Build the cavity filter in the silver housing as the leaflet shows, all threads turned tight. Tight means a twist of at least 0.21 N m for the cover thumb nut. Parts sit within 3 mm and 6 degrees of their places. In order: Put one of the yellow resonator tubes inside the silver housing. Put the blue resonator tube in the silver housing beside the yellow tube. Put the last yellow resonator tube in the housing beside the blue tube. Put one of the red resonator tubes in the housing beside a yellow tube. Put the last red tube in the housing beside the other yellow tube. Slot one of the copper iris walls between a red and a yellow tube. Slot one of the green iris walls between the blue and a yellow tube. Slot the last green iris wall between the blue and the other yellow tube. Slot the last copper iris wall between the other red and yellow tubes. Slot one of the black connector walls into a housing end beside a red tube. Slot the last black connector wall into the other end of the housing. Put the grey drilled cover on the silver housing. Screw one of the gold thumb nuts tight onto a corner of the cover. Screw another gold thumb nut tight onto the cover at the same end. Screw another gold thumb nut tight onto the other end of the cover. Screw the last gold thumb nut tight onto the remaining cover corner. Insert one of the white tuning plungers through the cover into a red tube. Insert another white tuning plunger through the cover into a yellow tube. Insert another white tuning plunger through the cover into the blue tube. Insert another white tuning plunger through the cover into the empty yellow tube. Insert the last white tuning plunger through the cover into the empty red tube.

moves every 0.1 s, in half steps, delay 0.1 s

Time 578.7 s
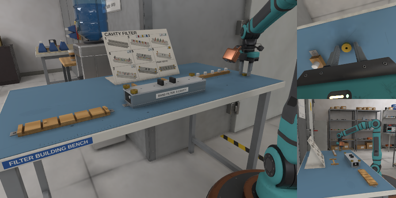C521 R635572524500600500549500413040

hold
hold
hold
R498490498500496500500
R495474497500490500500
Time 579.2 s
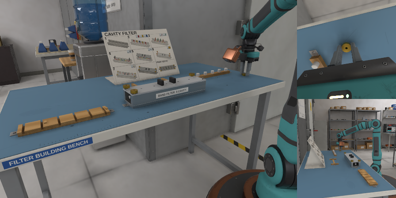C521 R635572524500600500549500413025

R481454485500480500500
R458438464500472500500
R432438442500466500500
R414448429500462500500
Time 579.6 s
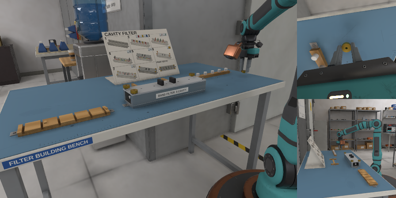C521 R632566522500600500558500419025

R402462420500462500500
R398474417500462500500
R397480415500462500500
R398482417498460502500
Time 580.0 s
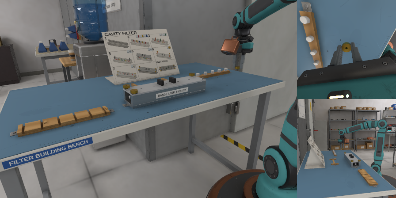C521 R615558508501600500576500434025

R398484417498460502500
R397484415498462502500
R397484415500462502500
R397482415498462502500
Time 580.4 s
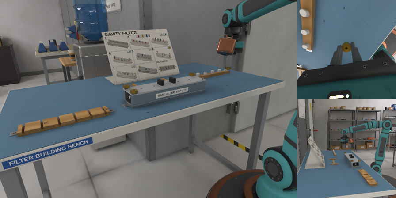C521 R597556493501600500589500455025

R399484415498462500500
R397484415498462500500
R400484417500460502500
R402484419498460502500
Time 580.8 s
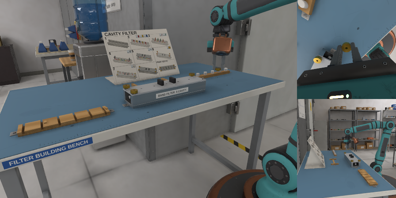C521 R579553478501600500597499477025

R411490427498462502500
R425500439498462502500
R446510456498464502500
R470520474498470502500
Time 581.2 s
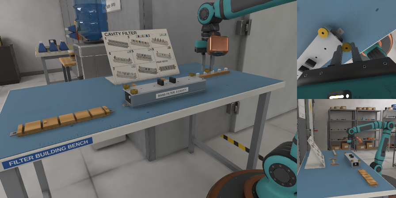C521 R562551465501600500600499501025

R486518488500480500500
R495512495500490500500
hold
hold
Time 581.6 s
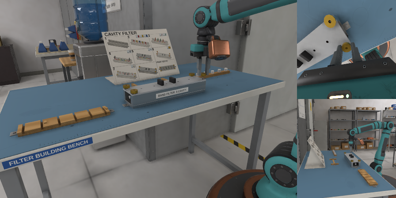C521 R558555462500600500599500516025

hold
R502498500
R502500500
R502504500
R502508500
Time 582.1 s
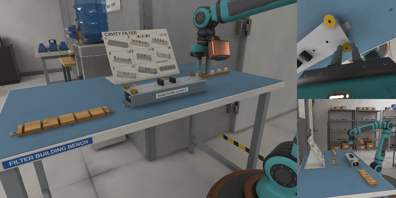C521 R559555462500600500599500516025

R502510500
R500510498
R500508498
hold
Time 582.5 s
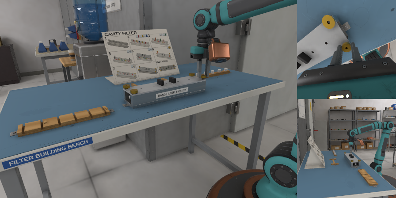C521 R559557462500600500599500516025

hold
R502500498500544500500
R502500498500588500500
R502500498500618500500
